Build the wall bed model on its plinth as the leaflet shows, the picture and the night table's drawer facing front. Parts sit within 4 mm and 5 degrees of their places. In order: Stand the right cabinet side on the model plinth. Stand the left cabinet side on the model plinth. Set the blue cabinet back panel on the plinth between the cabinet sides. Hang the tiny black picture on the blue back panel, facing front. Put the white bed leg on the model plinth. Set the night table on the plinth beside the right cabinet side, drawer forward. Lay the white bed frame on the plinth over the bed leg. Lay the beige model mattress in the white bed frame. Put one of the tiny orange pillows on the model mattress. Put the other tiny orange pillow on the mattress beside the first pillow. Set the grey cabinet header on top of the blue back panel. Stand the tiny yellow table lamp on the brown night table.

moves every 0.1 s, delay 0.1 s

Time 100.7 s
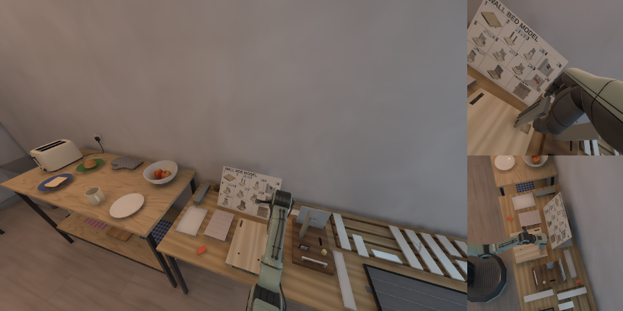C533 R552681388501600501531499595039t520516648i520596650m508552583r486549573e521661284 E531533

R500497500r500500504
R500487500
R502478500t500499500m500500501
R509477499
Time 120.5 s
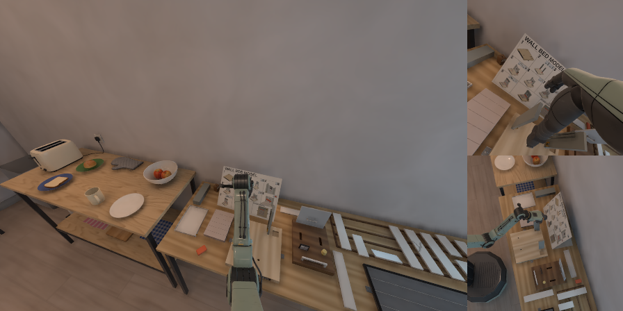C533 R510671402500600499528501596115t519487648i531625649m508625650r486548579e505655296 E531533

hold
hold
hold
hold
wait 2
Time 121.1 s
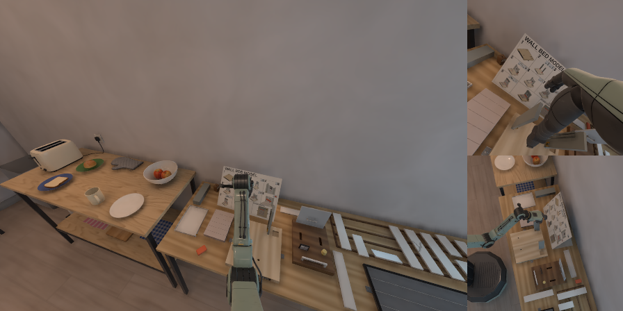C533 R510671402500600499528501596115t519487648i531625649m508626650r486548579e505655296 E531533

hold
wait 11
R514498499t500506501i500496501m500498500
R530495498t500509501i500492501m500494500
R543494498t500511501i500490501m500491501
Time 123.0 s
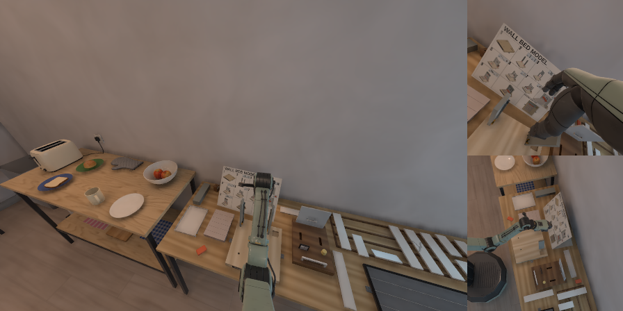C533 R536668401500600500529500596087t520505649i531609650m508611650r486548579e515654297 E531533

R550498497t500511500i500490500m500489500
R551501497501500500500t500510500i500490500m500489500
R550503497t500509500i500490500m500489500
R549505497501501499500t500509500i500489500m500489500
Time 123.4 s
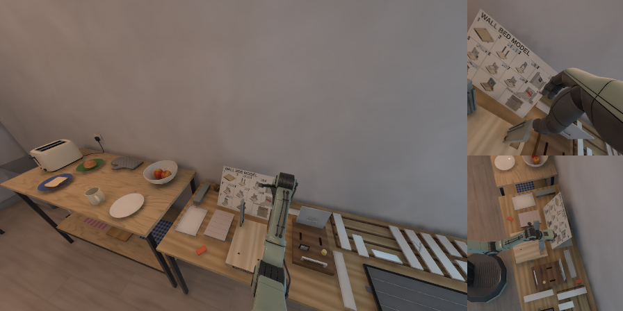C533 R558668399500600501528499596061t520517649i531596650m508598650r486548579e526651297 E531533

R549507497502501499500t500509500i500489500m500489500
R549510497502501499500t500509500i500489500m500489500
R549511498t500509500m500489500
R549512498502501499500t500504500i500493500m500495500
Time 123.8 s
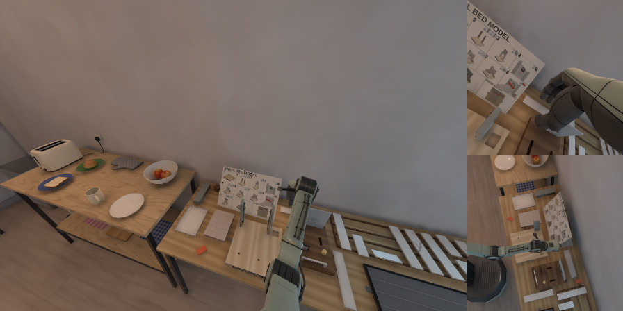C533 R577671398501600503529497596039t520527649i531584650m508585650r486548579e536648297 E531533

R548513498t500504500m500496500
R547514497502501499500t500501499i500497499
R547514497t501510498i499495498m500494498r500500498
R543513498502501499500t500502500i500500499m500499500r500500501
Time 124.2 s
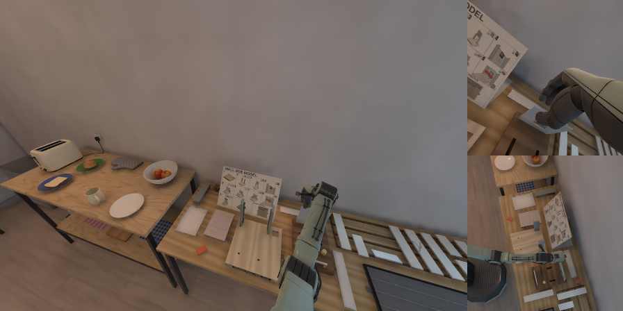C533 R599676398501600504530495595027t520532649i531577650m508579650r486548579e546643297 E531533

R539511499t500504499i500498500m500498499r500500499
R530509499t499497501i501503501m500502501r500500501
R520506499
R510503500501500499500
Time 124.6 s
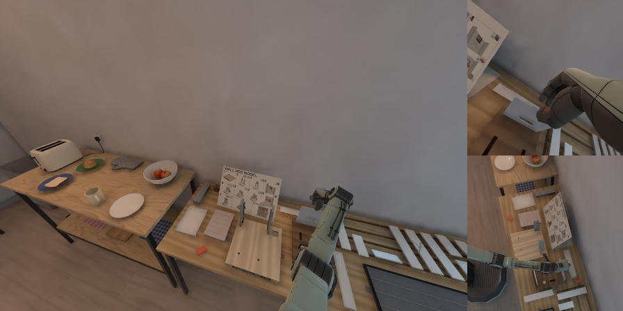C533 R617682397502600506531494595021t520536648i531576650m508577649r486548579e555636298 E531533

hold
hold
hold
R499512500
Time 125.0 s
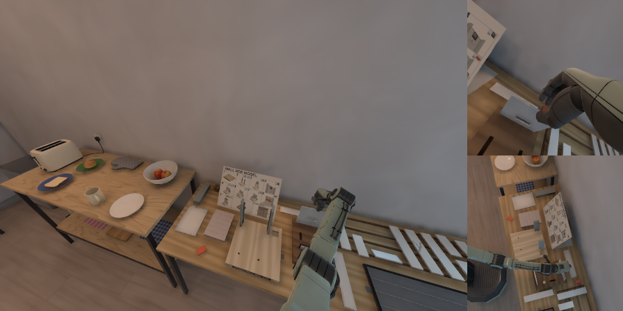C533 R619682397502600507531493595024t519534649i531578650m508577650r486548579e557635298 E531533

R500523501500501500500
R500525501
R500520501
R499512500
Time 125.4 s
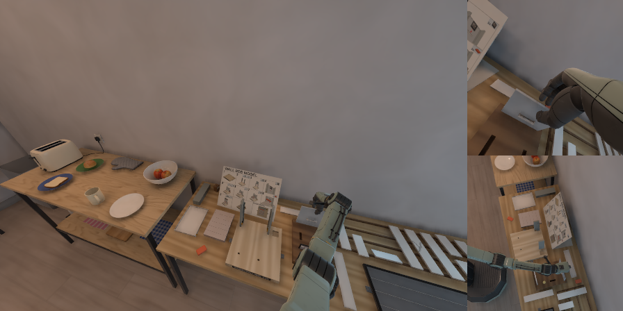C533 R619691397502600507532493595024t519534649i531578650m508577650r486548579e556635298 E531533

hold
hold
Rt500502500i500498500m500498500
Rt500506500i500495500m500495500
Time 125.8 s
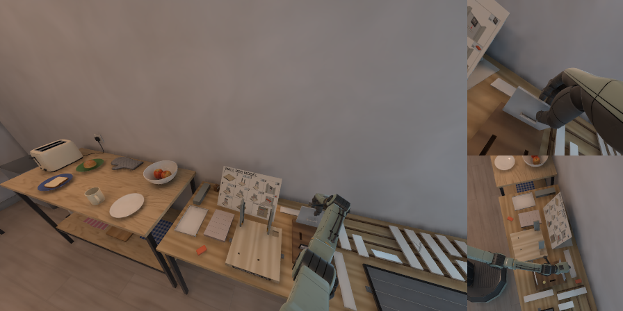C533 R619693397502600507532493594024t519534649i531578650m508577650r486548579e556635298 E531533

Rm500495500
Rt500505500i500495500m500495500
Rt500504500i500495500m500495500
Rt500504500i500495500m500495500
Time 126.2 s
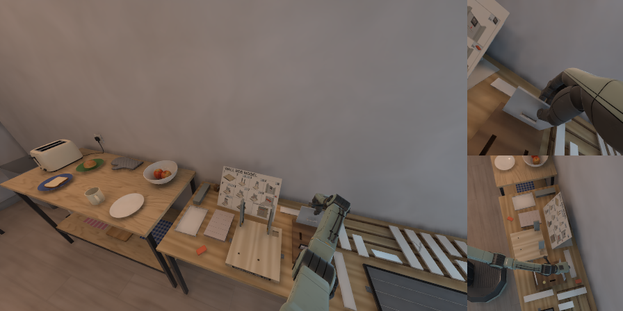C533 R619693397502600507532493595012t520541649i531572650m508572650r486548579e556635298 E531533

Rt500504500i500494500m500495500
Rt500505500i500494500m500495500
Rt500502500i500494500m500494500
Rt500505498i499498499m500497498
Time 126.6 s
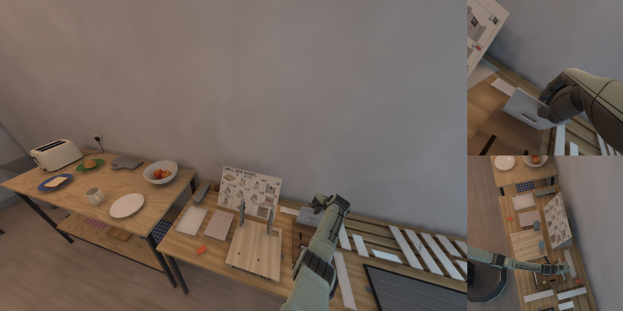C533 R619693397502600507532493595003t520544649i531566651m508566651r486548579e556635298 E531533

Rt501515494i498495497m499494496r500500497
Rt502524490i497492495m499492494r500500496
Rt503524491i498490496m499490495
Ri498489496m499489495r500500497
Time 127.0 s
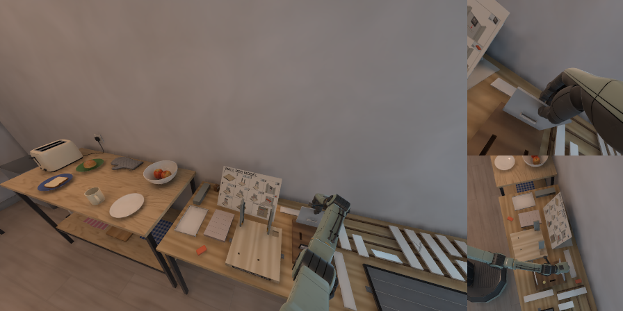C533 R619693397502600507532493595001t519546648i531565650m508566650r486548577e556635298 E531533

R500498500r500500497
R500494500r500500497
R500488499m499489494r500501497
R500484499r500501497
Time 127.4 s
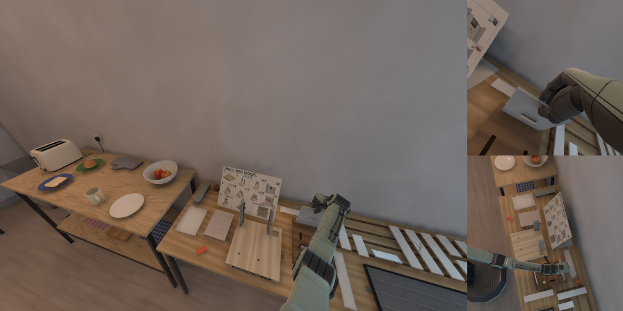C533 R619691397502600507532493595000t520546648i531565650m508566650r486549573e556636298 E531533

R500482499
R500481499r500501497
R499482499
R500489500
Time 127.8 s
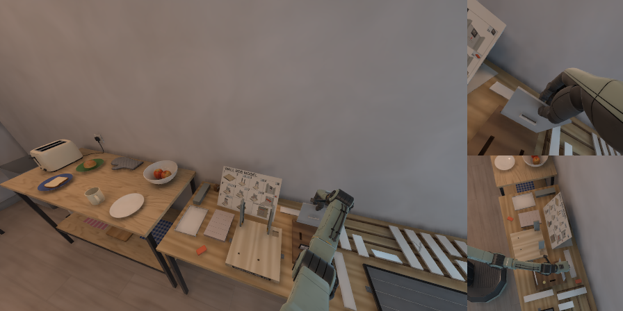C533 R619684397503600507532493594000t520546648i531565650m508566649r486550569e556636298 E531533

Rr500502498
R500500500
hold
R499499500
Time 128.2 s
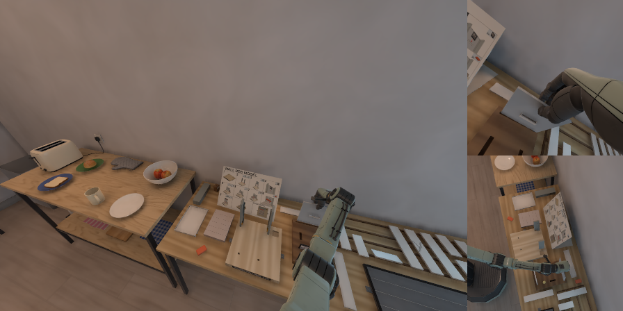C533 R619682397502600507532493595000t520546648i531565650m508566649r486552567e556635298 E531533

R498498500
R495496500
R491492501
R486487501
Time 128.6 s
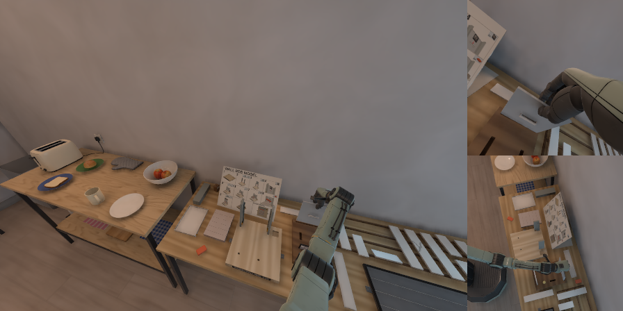C533 R617681397502600507532493594000t520546648i531565650m508566649r486552567e556636298 E531533

R480482502
R474477503
R470472503
R466470503
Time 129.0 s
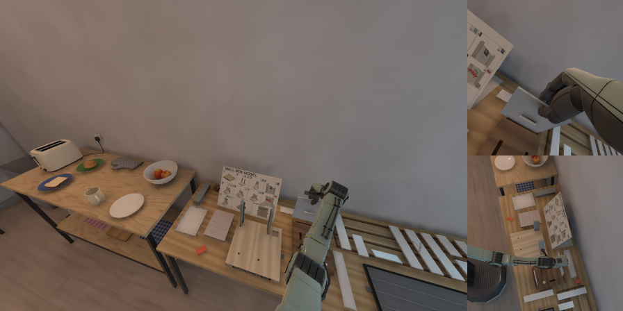C533 R607672398503600507532492594000t520546648i531565650m508566649r486552567e551639298 E531533

R464468504
R463468504
R462468503
R462467503
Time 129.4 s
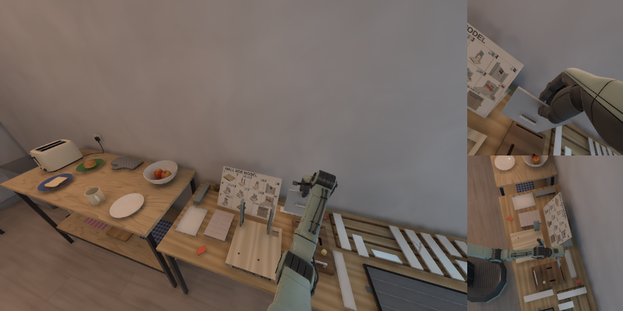C533 R594660399503600507532492594000t520546648i531565650m508566649r486552567e545642300 E531533

R461467503499499501500
R460468503
R460470503
R460471502
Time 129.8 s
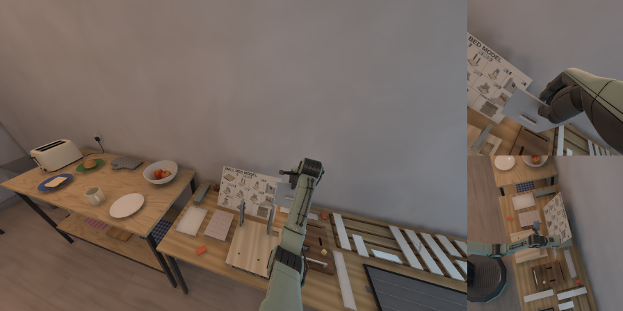C533 R576646400502600507532493595000t520546648i531565650m508566649r486552567e538641304 E531533

R459472501
R458474500
R457476499499500501500
R458479498
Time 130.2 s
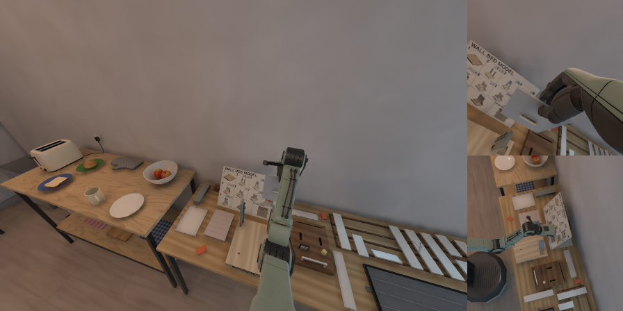C533 R556633400502600507531493595000t520546648i531565650m508566649r486552567e531639309 E531533

R461483497499499501500
R465488497
R470494497
R476500498499500500500
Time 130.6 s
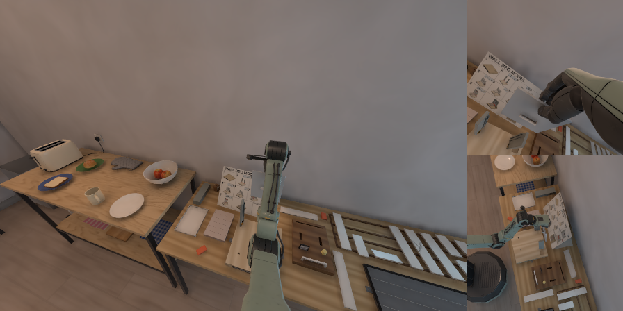C533 R539626399501600506531494595000t520546648i531565650m508566649r486552567e523638313 E531533

R483505498
R489508499
R494510499
R497510499
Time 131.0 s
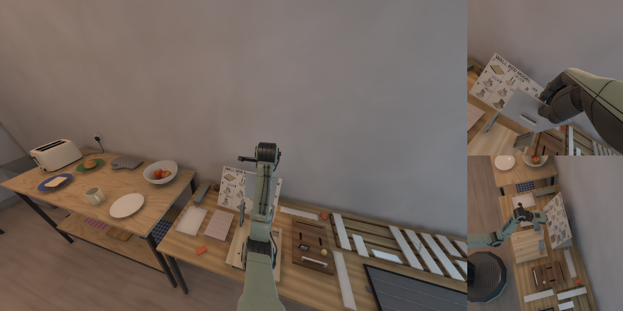C533 R533628398502600505531494595000t520546648i531565650m508566649r486552567e518640312 E531533

R499506500
hold
hold
hold
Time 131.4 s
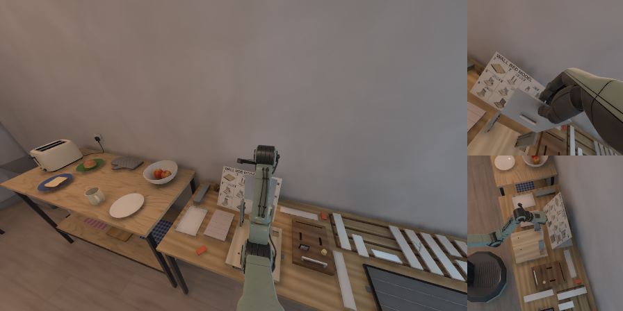C533 R532631398501600505531495595000t520546648i531565650m508566649r486552567e517641311 E531533

R500505499500499500500
R500510498
R500513498
R500514499
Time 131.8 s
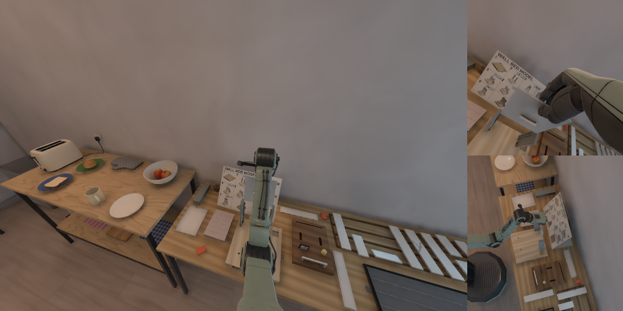C533 R532634398501600505530495595000t520546648i531565650m508566649r486552567e517643309 E531533

R500515500
R500513500
R500507499
hold
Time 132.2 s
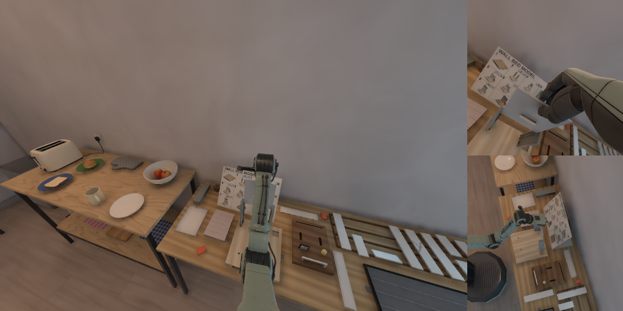C533 R532640398501600505530495595000t520546648i531565650m508566649r486552567e516646306 E531533

R500499500
hold
hold
R500500501
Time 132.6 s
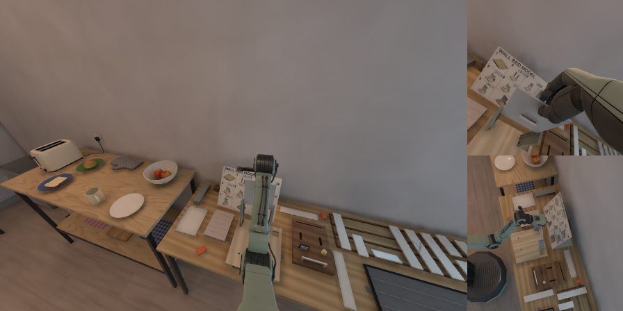C533 R532640398501600505530495595000t520546648i531565650m508566649r486552567e516646306 E531533

hold
R500500501
hold
hold
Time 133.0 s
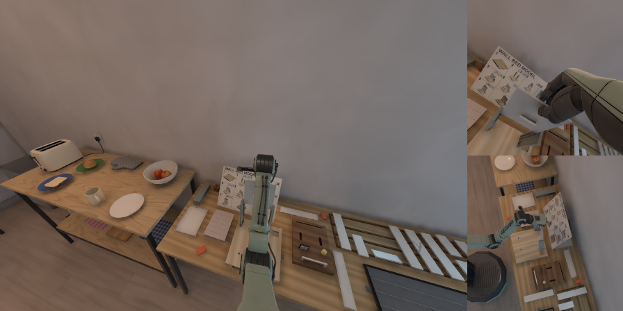C533 R532641398501600505530495595000t520546648i531565650m508566649r486552567e516646306 E531533

hold
R500502499
R500504499
R500505499
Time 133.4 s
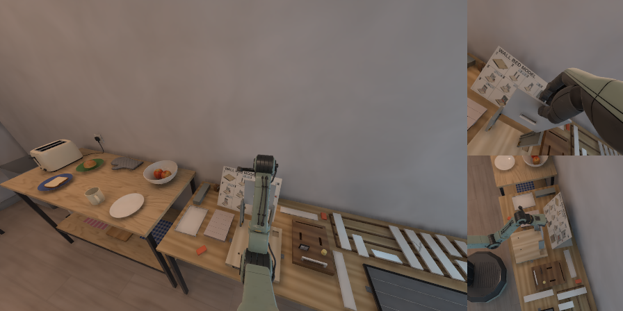C533 R532641398501600505530495595000t520546648i531565650m508566649r486552567e516647306 E531533

R500504500
R500502500
hold
hold
R500514500
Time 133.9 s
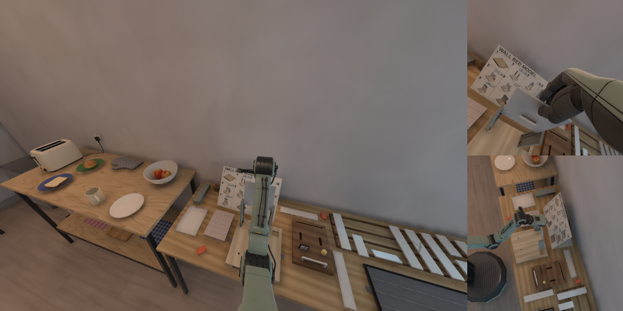C533 R532643398501600505530495595000t520546648i531565650m508566649r486552567e516647305 E531533

R500528500
R500535499
R500536499
R500538499
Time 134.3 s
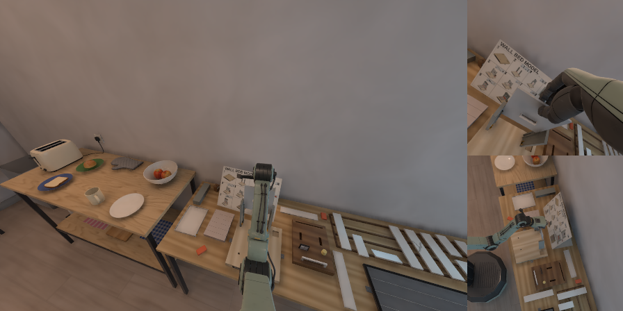C533 R532653398501600505530495595000t520546648i531565650m508566649r486552567e515652300 E531533

R500538500
R500538500
R500537500
R500536499
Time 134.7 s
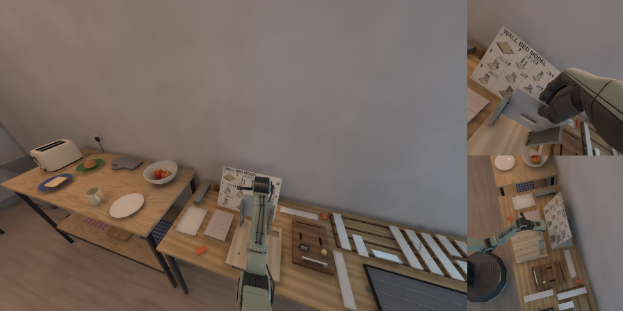C533 R532670398501600505530495595000t520546648i531565650m508566649r486552567e514657292 E531533

R500534499
R500527500
R500519500
R500510499
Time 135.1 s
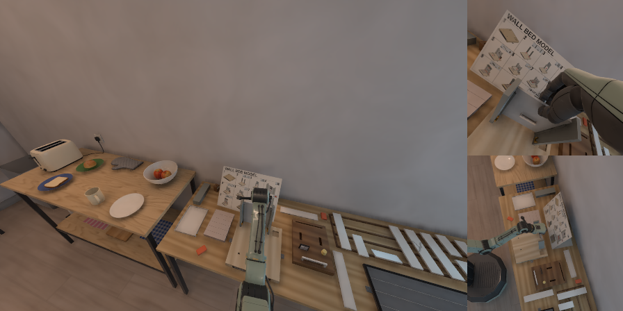C533 R532685398501600505530495595000t520546648i531565650m508566649r486552567e513661286 E531533

hold
hold
R500501500t501511497i499494498m499495498
Rt501500500i500499500m500499500
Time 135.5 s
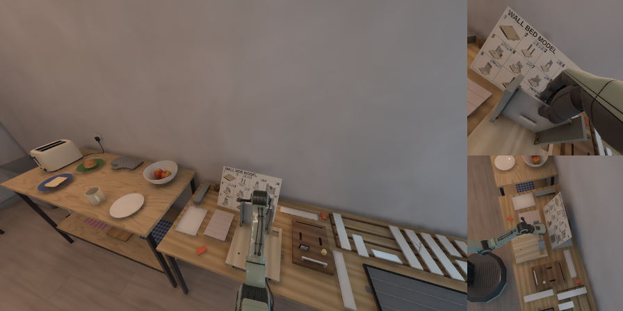C533 R532687398501600505530494595001t520546648i531565650m508566649r486552567e513661285 E531533

Rt500499500i500501500m500501500
hold
Rt500500499i500501500m500501500
Ri500501500m500501500
Rt500496500i500506500m500506500r500500501
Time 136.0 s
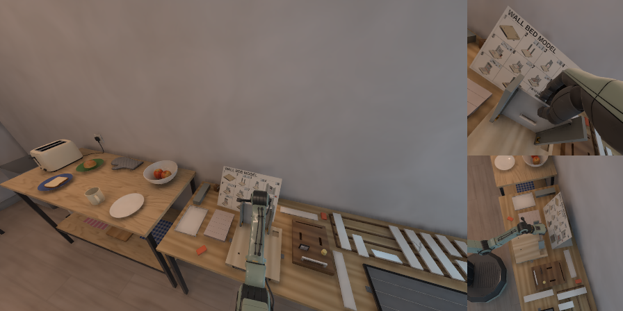C533 R532687398501600505530495595004t520544648i531567650m508567650r486552567e513661285 E531533

Rt500490500i500511499m500511499r500498505
Rt500492501i499509500m500508500r500498506
Rr500499506
Ri500501500r500499507
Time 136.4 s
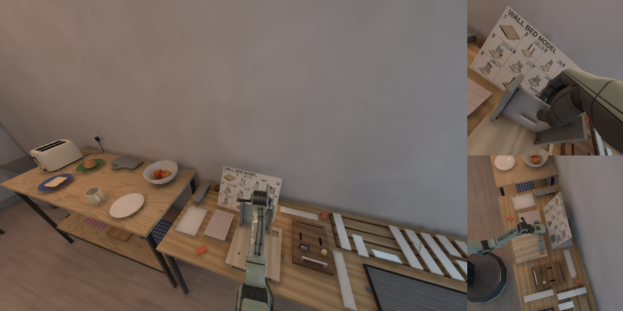C533 R532688398501600505530495595018t520538648i531574650m508575649r486551570e513661285 E531533

Rr500499506
R500494500t500501500r500498505
R500483500
R500477500
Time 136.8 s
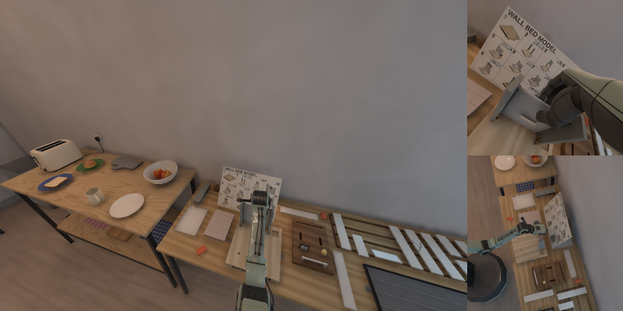C533 R532687398501600505530495595023t520535649i531577650m508577650r487549578e513661286 E531533

R500480500
R500486500
hold
R500499500
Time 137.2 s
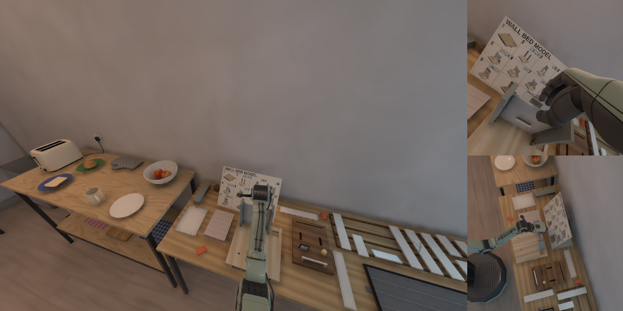C533 R532678398501600506530494595022t520536649i531577650m508577650r486548580e513660288 E531533

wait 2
Rt500498500i500502501m500499500
Rt499488502i498514503m499490493
Rt499471502i495530503m498478473
Rt500463500i492540499m499477454
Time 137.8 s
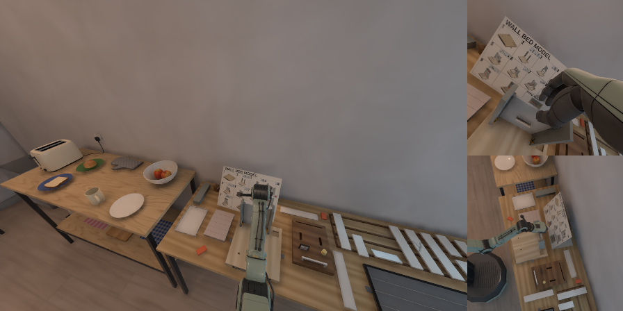C533 R532678398501600505530495595024t520535649i531578650m508576650r486548580e513659289 E531533

Rt501465497i494534496m500487451
Rt501477496i493519495m501496471
Rm501499489
Rt500495499m501501495
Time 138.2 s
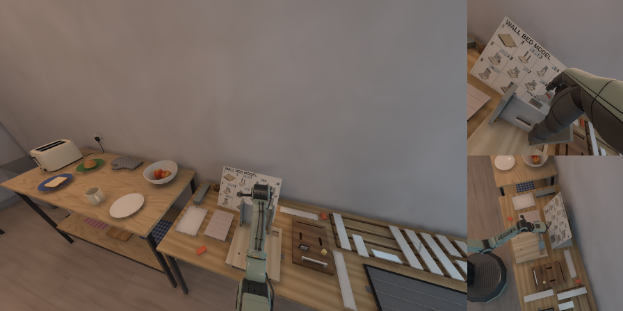C533 R532678398501600505530495595073t519495649i524622650m507552598r486548580e513659288 E531533

hold
hold
hold
hold
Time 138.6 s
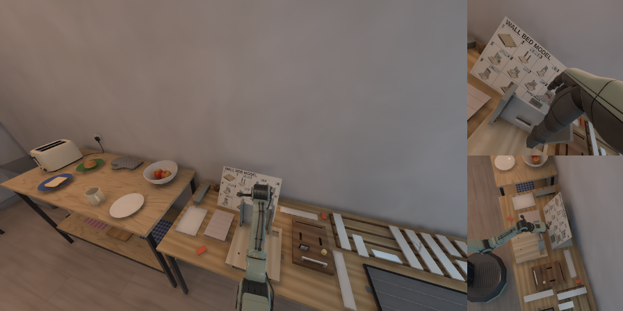C533 R532678398501600505530495595083t519487647i520625648m508553589r486548580e513659288 E531533

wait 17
R503496488501496498500t500503501i500490502
R507492474502491495500t500507501i500486502
R510490464503488493500t500510501i500485501
R512489460504486492500t500511500i500488500
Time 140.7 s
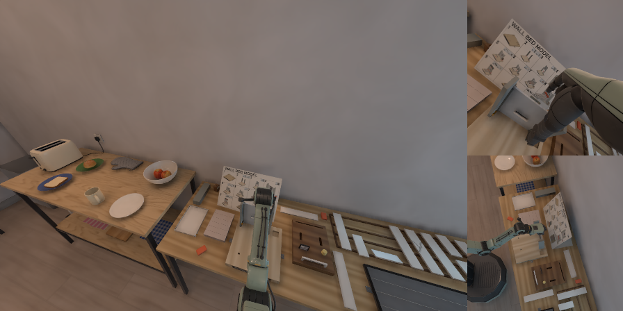C533 R534676391506600508521491597072t520492649i520614650m508553589r486548580e514662283 E531533

R513491460503485492500t500510500i500489500
R513493463503485492500t500510500i500494500
R514497466503485491500t500510500i500494500
R516501469503485491500t500502500i500499500
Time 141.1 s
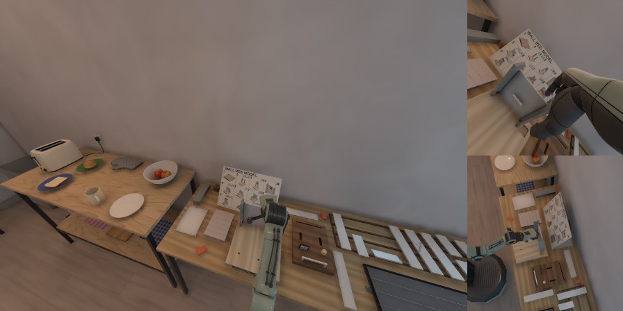C533 R539672376515598516500484599055t520503649i520602650m508553589r486548580e514668269 E531533

R518504472503485492500t500505500i500491500m500500499r500500499
R519506475503486492500t500501500i500498500m499500500r500501500
R519509477503486492500t500504500
R520512480503485492500i500501500m500500501r500500501
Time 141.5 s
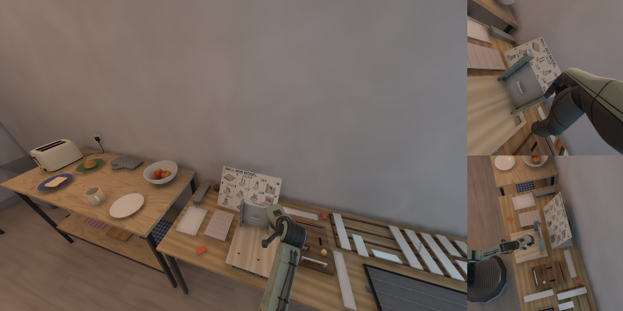C533 R548673363524593527473480594046t520510649i520596650m508553589r486549579e514671257 E531533

R521514483504486491500t500504500i500502500
R522516484504486491500
R523518486503485492500
R524521489503485492500
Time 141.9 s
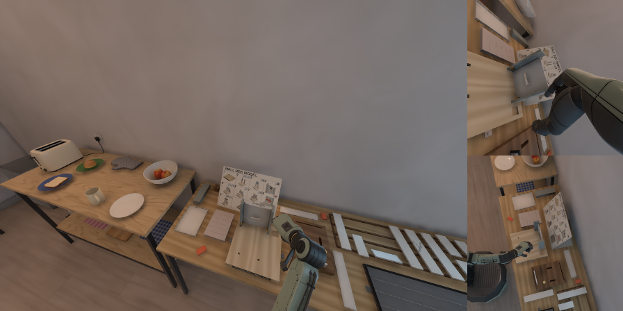C533 R558680356528588538450480584044t520513649i520599650m508553590r486548580e514672250 E531533

R524522492503486491500
R525523493503486491500
R526525495504486491500
R526526497504486491500
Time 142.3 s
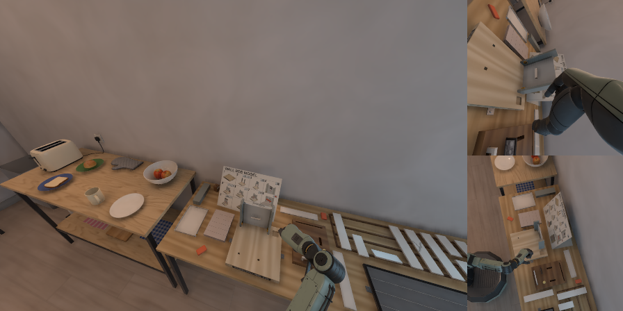C533 R569689352530582550430483569043t520513649i520599650m508553590r486548580e517672249 E531533

R527528499503485491500
R527529500503485491500
R528529501503486491500
R528529501503486491500
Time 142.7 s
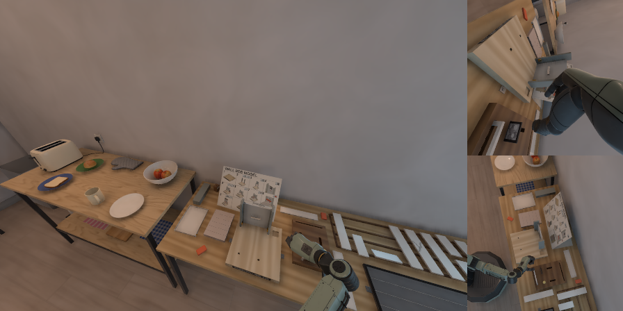C533 R581702353527574561414490551043t520513649i520599650m508553590r486548580e524670253 E531533

R525527500503487492500
R523523501503489493500
R518518501502491494500
R512513500501494496500
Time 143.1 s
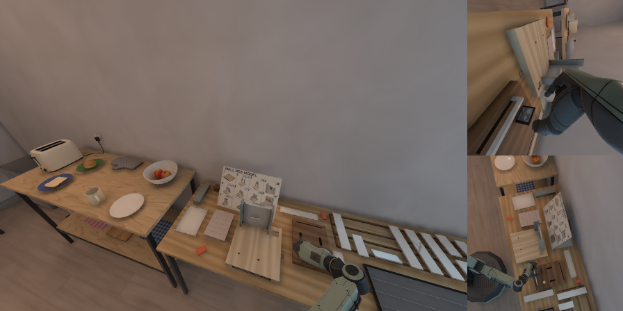C533 R591713353523568570406498533043t520513649i520599650m508553590r486548580e536666259 E531533

R506506500500497498500
hold
hold
hold
